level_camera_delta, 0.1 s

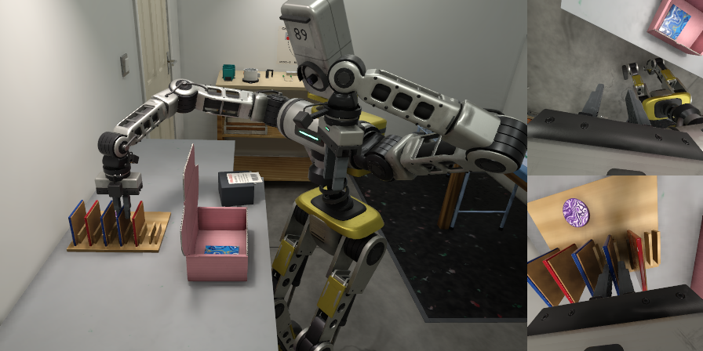R -371 609 953, 0 100 0, 100 0 3, 12. L 154 358 715, 0 100 0, -21 0 98, 40. Base. Camera 698, 2 45 89, 100 -4 0

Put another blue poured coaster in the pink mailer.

R500500500500500500488 L500500500500500500500 B500500500
